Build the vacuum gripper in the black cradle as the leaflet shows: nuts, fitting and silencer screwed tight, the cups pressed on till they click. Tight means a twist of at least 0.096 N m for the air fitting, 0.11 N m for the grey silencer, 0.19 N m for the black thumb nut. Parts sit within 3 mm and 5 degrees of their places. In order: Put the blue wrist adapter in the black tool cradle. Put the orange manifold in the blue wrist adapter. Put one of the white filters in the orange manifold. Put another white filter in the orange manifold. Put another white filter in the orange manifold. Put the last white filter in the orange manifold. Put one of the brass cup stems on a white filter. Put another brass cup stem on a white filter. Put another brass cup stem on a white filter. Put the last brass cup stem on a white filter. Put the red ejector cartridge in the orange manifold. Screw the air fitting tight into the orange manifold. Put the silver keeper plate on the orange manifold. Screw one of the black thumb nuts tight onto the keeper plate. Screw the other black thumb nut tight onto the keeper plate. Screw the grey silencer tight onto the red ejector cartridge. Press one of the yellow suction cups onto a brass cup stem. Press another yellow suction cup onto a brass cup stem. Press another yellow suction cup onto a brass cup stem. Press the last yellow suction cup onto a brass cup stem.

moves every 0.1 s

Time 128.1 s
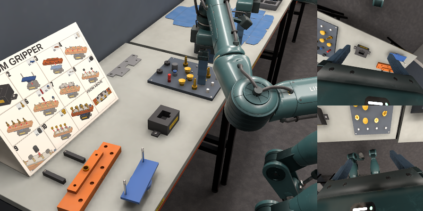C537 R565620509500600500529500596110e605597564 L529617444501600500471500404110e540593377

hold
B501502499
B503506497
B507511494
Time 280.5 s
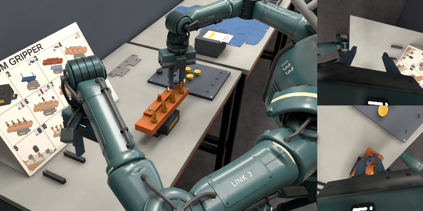C537 R512654487500600500593500538025e573601530 L463635379499600499412500548076e501602319

R500500500500440500500e500497500
R500500500500440500500
R500500500500440500490
R500501500500457500500
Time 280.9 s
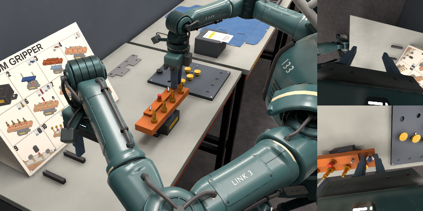C537 R512654487500600500531500595021e573601530 L463635379499600499412500548076e501602318

R500500500500480500500
hold
hold
R500500500500518500496
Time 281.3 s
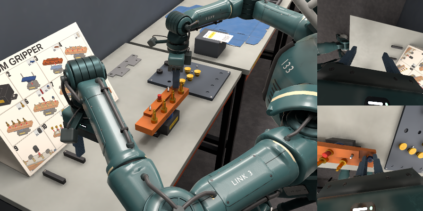C537 R512654487499600500514500599018e573601530 L463635379499600499412500548076e501602318

R500500500500541500500
R500500500500556500500
R500500500500560500500
R500500500500561500500
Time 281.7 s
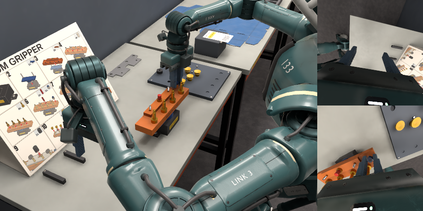C537 R512654487500600500575500566018e573601530 L463635379499600499412500548076e501602318

R500500500500561500500e500498500
R500500500500560500500
R500500500500560500500
R500500500500561500500
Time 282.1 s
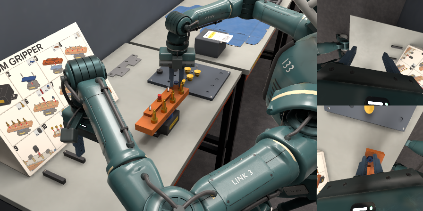C537 R512654487500600500599500486018e573601530 L463635379499600499412500548076e501602318

R500500500500561500500e502496501
R501500500500560500500
R501500500500560500500
R500500501500561500500
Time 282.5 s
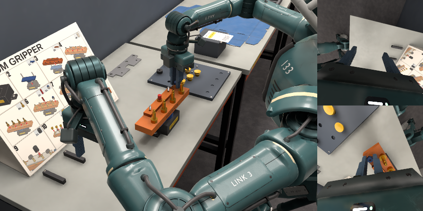C537 R512654487500600500553500415018e573600530 L463635379499600499412500548076e501602319

R500500501500561500500
R500500500500560500500
R500500500500560500500
R500500500500561500500e499495499
